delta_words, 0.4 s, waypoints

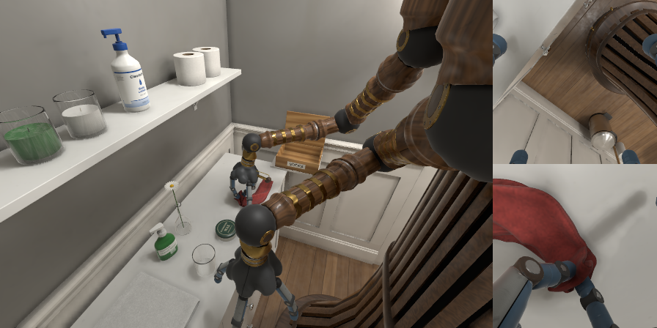R -34 754 814, -19 98 -6, -93 -20 -32, 1, tips 0 -11 177, 122 0 174, 0 10 180, -124 0 174. L 15 645 305, 0 100 0, 42 0 91, 195, tips 0 110 179, 110 0 179, 0 -110 179, -110 0 179. Base. Camera 789, 0 58 82, 100 1 0

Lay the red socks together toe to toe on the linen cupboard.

R right 34 down 14 away 10 tipnear 5 cw 1 tipleft 14 close 1t500510494i493500503m500479487r494500496 L left 2 down 1 B500500500
